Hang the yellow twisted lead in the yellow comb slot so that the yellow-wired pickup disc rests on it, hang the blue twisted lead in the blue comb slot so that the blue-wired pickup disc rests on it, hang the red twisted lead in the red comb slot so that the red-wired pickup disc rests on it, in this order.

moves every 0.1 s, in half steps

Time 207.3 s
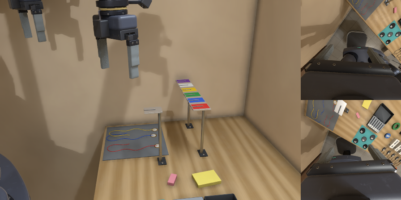C523 R478544393500600500567500425110e444482322 L412529436500600500566500425110e337483419

R498498499 L498498499
B501497494
B502490479
B503482462
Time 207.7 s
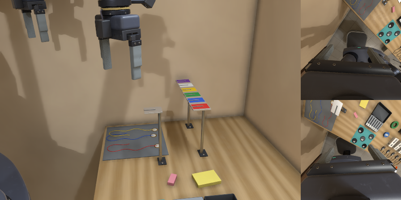C523 R482544388500600499563499423110e445482320 L418529434500600500563500422110e340483419

R505500491 B504476450
L502498492 B504474447
B504476451
B503484466
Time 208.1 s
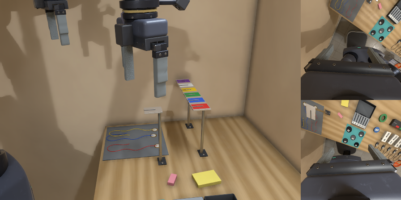C523 R495544363500600500551500414110e448482303 L438529418500600500551500414110e359483416

hold
hold
R494498503 L496500507500500500460 B500500500
L515500510500502500460
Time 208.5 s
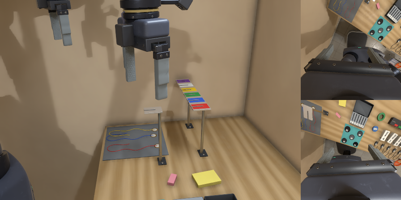C523 R495544362500600500550500414110e448482300 L439529418500600500550500413110e362483416

L533504519500504500460
L550512538500506500500
L564520551500508500460
L571532555501512498460
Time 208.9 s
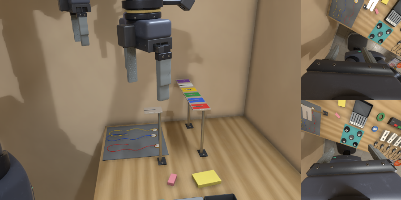C523 R496544362500600500550500414110e448482300 L452532427499600500545500411067e373482416

R498498499 L575542555501514498460
L572552553501516498470
L569558550501516498500
L567566549501516498500
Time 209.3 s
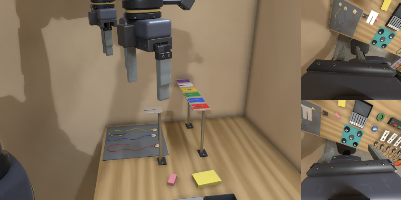C523 R496544362500600500550500414110e448482299 L465542437499600500536500407030e389485420

L563570544501516498500
L559574542501516498500
L556578540501516498500
L552582538501516498500
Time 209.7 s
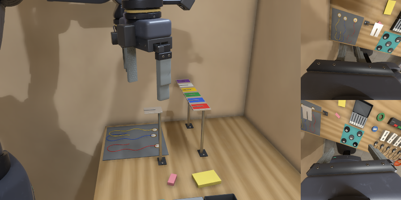C523 R496544362500600500550500414110e448482299 L480561448499600500523500403030e404491424

L549582537501516498500
L547588536501516498500
L541590533501514498500
L537592533501510498500
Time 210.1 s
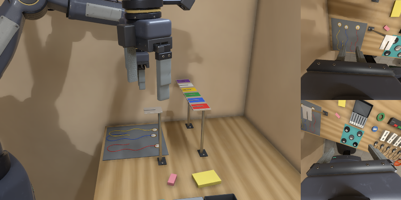C523 R496544362500600500550500414110e448482299 L490580456500600500513500401030e416501430

L535592532501508498500
L532592530
L527598530
L521600529
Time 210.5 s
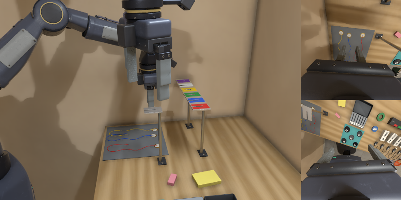C523 R496544362500600500550500414110e448482299 L496601463500600500510500401030e427514435

L517598527
L511598526
L509590523
L504570518
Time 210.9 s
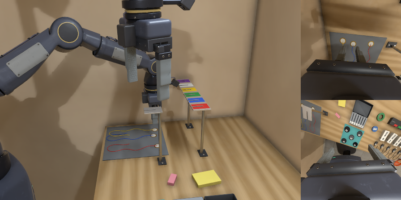C523 R496544362500600500550500414110e448482299 L499621468500600500510500401030e433527439

L501548512
L497524505
L497508501
L498498499
hold
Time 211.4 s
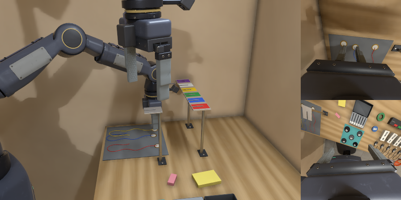C523 R495544362500600500550500414110e448482299 L499626469500600500510500401030e435532440

hold
hold
L498496499
L496496498
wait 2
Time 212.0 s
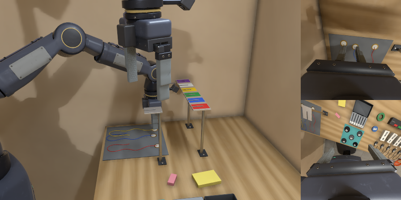C523 R495544362500600500550500414110e448482299 L499625469500600500510500401030e435531440

hold
L487502507500500500492
L476506519500498500487
L467514528
L466520527500498500500
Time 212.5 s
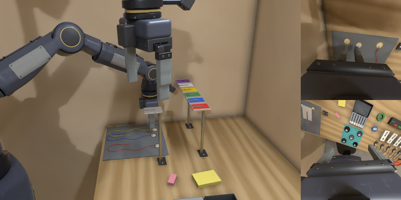C523 R495544362500600500550500414110e448482299 L495627473500600500511500401017e433531443

L476524517
L490524506500498500500
L498522499
L498518499
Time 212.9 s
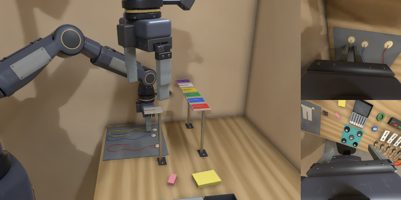C523 R496544362500600500550500414110e448482299 L492632475500600500512500401017e432533445

L498510499
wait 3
L498502499500500500497
hold
hold
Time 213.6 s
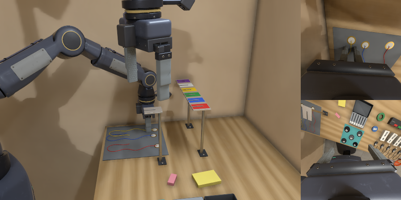C523 R495544362500600500550500414110e448482299 L492633475500600500512500401017e432534445

hold
hold
L498502499500500500497
hold
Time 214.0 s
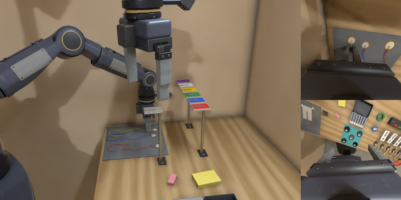C523 R495544362500600500550500414110e448482299 L492633475500600500512500401011e432534445

L498502499500500500497
hold
L499502497500500500497
hold
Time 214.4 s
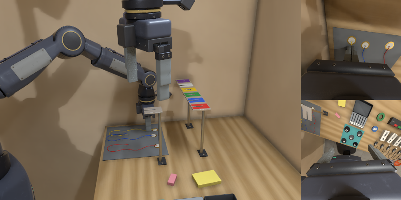C523 R495544362500600500550500414110e448482299 L492633475500600500512500401000e432534445

hold
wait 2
L499482497
L498460495
L501430489
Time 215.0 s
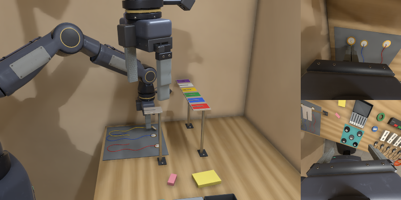C523 R496544362500600500550500414110e448482299 L492628475500600500512500401000e432531444

L502412483
L507404483499502493500
L509404482501502485500
L515406481502500474500
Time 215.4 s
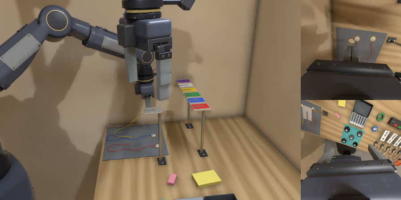C523 R495544362500600500550500414110e448482299 L494608471508600501511500401000e426519441

L520408479503500468500
L522412480502502465500
L526418480503502463500
L534420477503502463500
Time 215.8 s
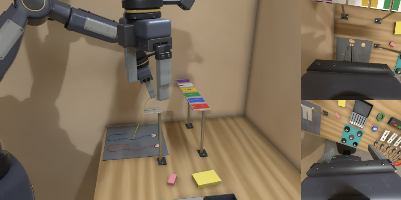C523 R495544362500600500550500414110e448482299 L500590467534594503510499401000e414506439

L542424475503502463500
L557434473503502463500
L568448477503502468500
L565472484503502477500
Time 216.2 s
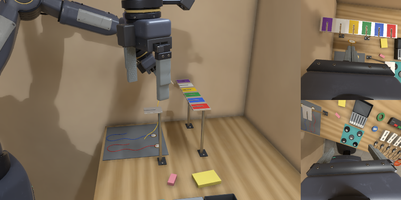C523 R495544362500600500550500414110e448482299 L513577462555583505509500400000e409501437

L550492495502500483500
L526500498
L507500499
hold
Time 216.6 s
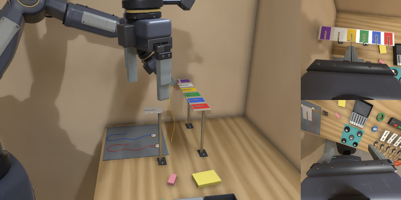C523 R495544362500600500550500414110e448482299 L518577462560580505509500400000e412503437

hold
L498498499
hold
hold
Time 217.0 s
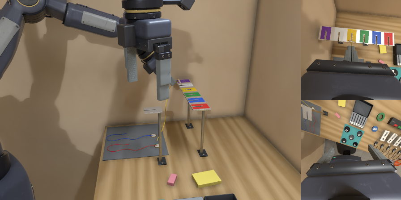C523 R495544362500600500550500414110e448482299 L518577462560580505509500400000e412503437

hold
hold
hold
hold
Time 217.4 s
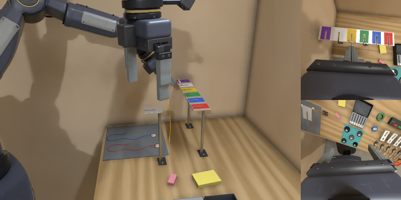C523 R495544362500600500550500414110e448482299 L518577462560580505509500400000e412503437

hold
hold
hold
hold
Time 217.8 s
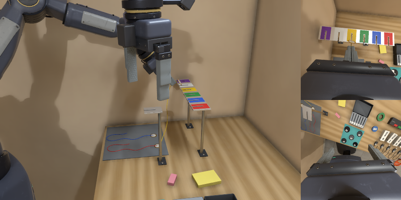C523 R495544362500600500550500414110e448482299 L518577462560580505509500400000e412503437

hold
hold
hold
hold
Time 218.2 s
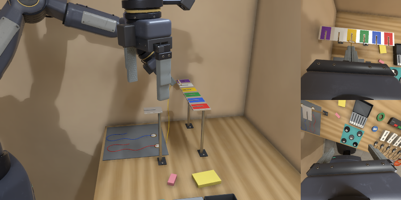C523 R495544362500600500550500414110e448482299 L518577462560580505509500400000e412503437

hold
L513500500
L530500500
L539502498501500498500
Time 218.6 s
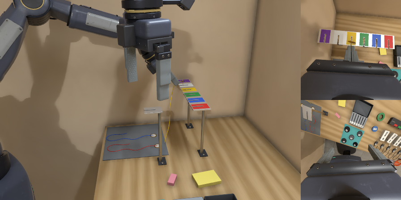C523 R496544362500600500550500414110e448482299 L522578462560580505509500400000e415505437

L541500499
L534504500
L521510499
L509514500
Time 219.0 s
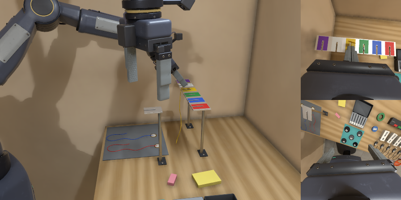C523 R496544362500600500550500414110e448482299 L528579462560580505509500400000e421510437

L500514500
L497512501
L496510500
L496506500
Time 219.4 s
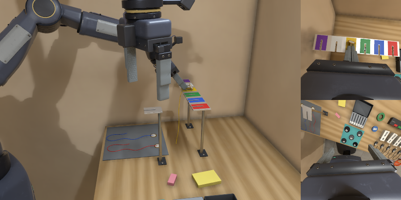C523 R495544362500600500550500414110e448482299 L529582463560580506509500400000e422511438

L498500499500502500500
L498498499
hold
hold
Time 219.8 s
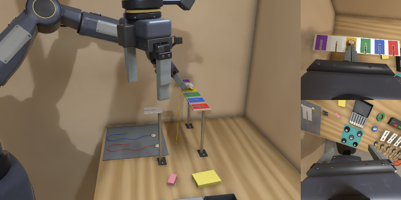C523 R495544362500600500550500414110e448482299 L528583463560580505508500400000e422511438

hold
hold
hold
hold
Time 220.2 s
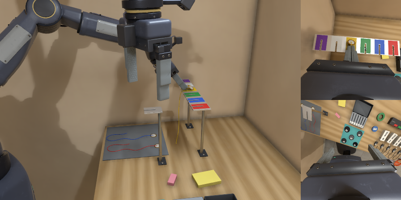C523 R495544362500600500550500414110e448482299 L528583463560580505508500400000e422511438

hold
hold
hold
hold
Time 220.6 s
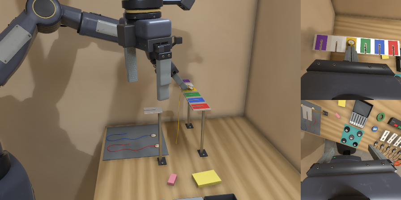C523 R495544362500600500550500414110e448482299 L528582463560580505508500400000e422511438

L498498499500500500515
hold
hold
hold
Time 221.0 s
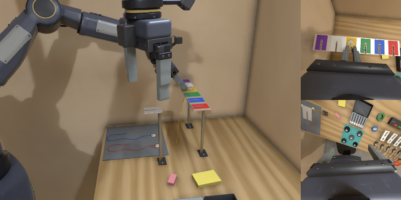C523 R495544362500600500550500414110e448482299 L528582463560580505508500400016e422511438

hold
hold
hold
hold
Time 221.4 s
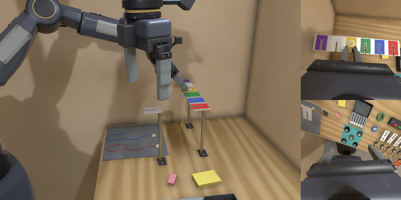C523 R495544362500600500550500414110e448482299 L528582463560580505508500400015e422511438

hold
hold
hold
hold
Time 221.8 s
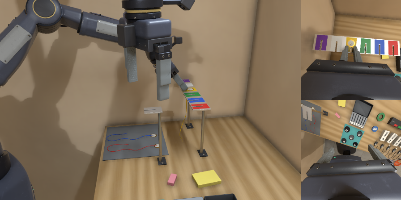C523 R495544362500600500550500414110e448482299 L528582463560580505508500400015e422511438

hold
hold
hold
L486484497
L468474497499500502515
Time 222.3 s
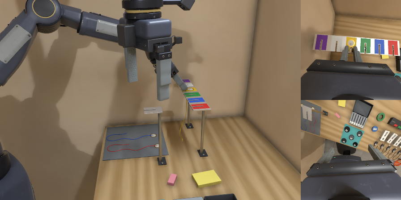C523 R496544362500600500550500414110e448482299 L528582463560580505508500400015e421510438

L441484496499500511500
L422506498498500521500
L421528500498500530500
L425544501497500537500
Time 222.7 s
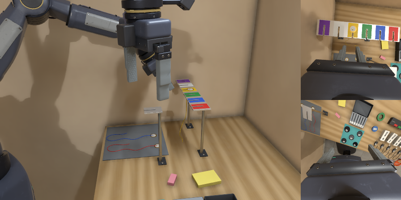C523 R495544362500600500550500414110e448482299 L514582463549587504508500400030e415505437

L436554502498502538500
L443558502498502538500
L447562502497500537500
L451566504497500537500
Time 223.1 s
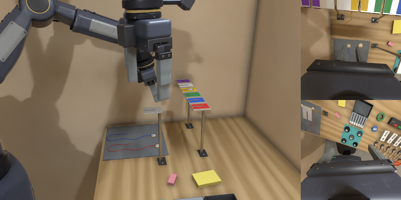C523 R496544362500600500550500414110e448482299 L501595463524597502508500400030e419508437

L453578503497500537500
L458584503499500533500
L465590502499500520500
L474588502500500509500
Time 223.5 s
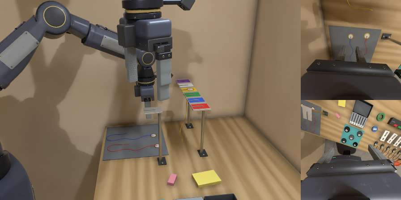C523 R496544362500600500550500414110e448482299 L493613464502600500508500400030e427517438

L484574501
L494552499
L498524499
L498506499
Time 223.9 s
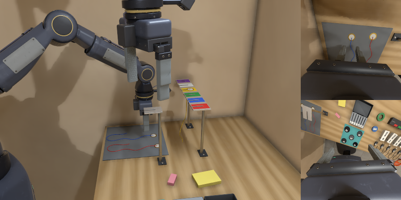C523 R496544362500600500550500414110e448482299 L491625464500600500508500400030e430522440

hold
hold
L498512499501500498497
L496528500
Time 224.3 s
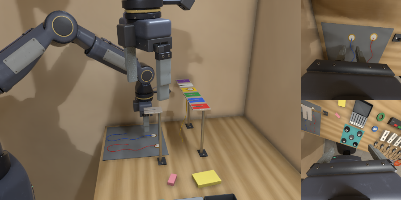C523 R495544362500600500550500414110e448482299 L490627464501600500508500400030e430523440

L494534499
L495528497500498500500
L496524498
L498518499500500500497
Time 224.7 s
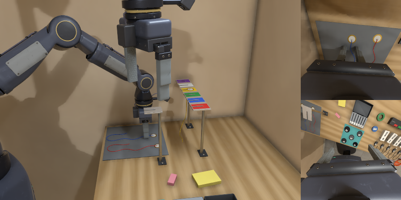C523 R495544362500600500550500414110e448482299 L490633464501600500508500400024e431526441

L498510499
L498502499500500500497
hold
L497502501500500500497
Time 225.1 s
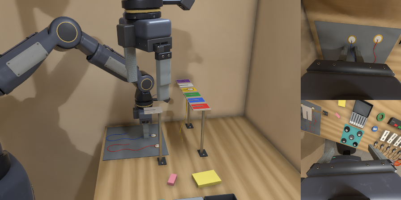C523 R495544362500600500550500414110e448482299 L490633464500600500508500400019e432527441

hold
L498502499500500500497
hold
L498502499500500500497
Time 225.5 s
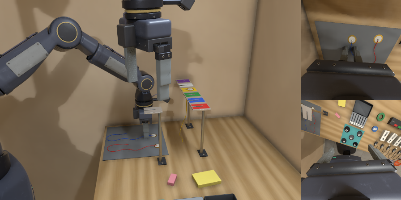C523 R495544362500600500550500414110e448482299 L490633464500600500508500400014e432527441

hold
L496502498500500500497
hold
L498502499500500500497
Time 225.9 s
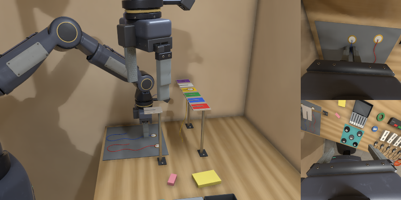C523 R496544362500600500550500414110e448482299 L490633464500600500508500400006e432527441

hold
L498502499501500498497
hold
L497502501500500500500
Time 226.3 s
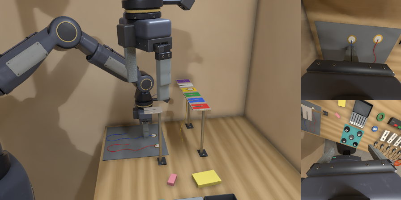C523 R495544362500600500550500414110e448482299 L490633464501600500508500400000e432527441

hold
hold
L498484499
L498464499
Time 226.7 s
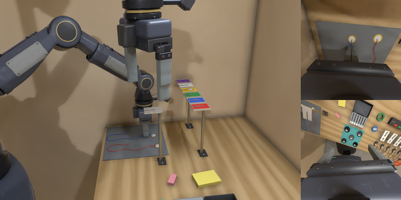C523 R496544362500600500550500414110e448482299 L490631464500600500508500400000e431526441

L500436496
L501416494
L504408488499500497500
L508410484501500494500
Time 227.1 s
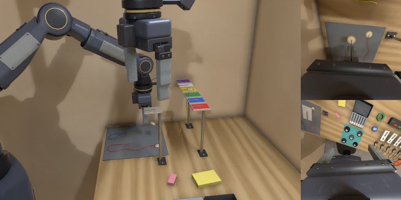C523 R495544362500600500550500414110e448482299 L491614463502600500508500400000e427517438

L514410478501500485500
L519410472501500476500
L524414467502500470500
L529418461503500468500
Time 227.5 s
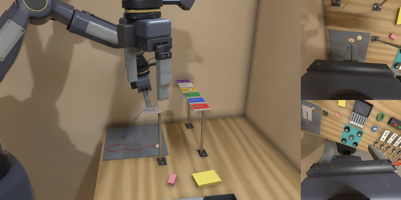C523 R495544362500600500550500414110e448482299 L495596457520598502508500400000e418505434

L534424457501500467500
L541430452502500465500
L548438446502500465500
L553448442503500468500
